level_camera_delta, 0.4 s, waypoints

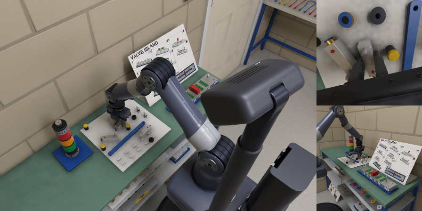R -190 1075 799, 0 100 0, 87 0 -49, 21. Base. Camera 1904, 0 76 65, 100 0 0

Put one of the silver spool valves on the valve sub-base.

R500468500500500500479 B500500500
